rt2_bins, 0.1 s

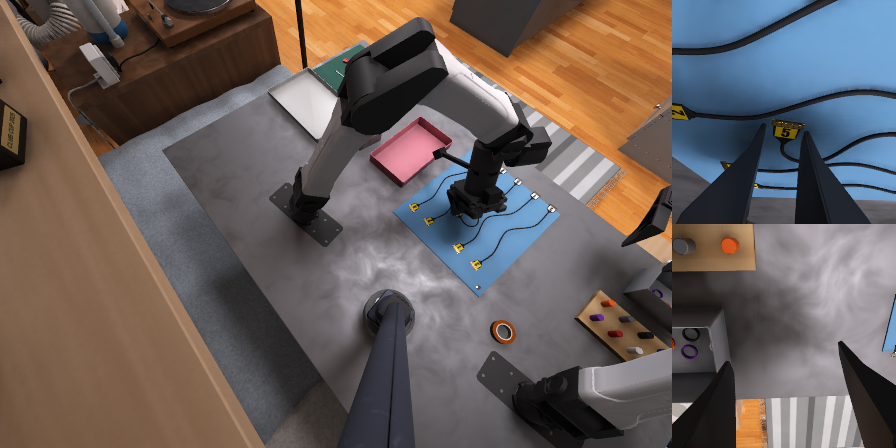R 399 -296 955, -2 5 -100, -5 100 5, 75. L 312 22 857, -22 -35 -91, 85 -53 0, 27. Camera -116 40 1462, 30 27 -91, 67 -74 0

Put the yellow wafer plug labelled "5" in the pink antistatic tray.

0 128 128 128 128 128 128 0 128 128 128 128 128 128 166
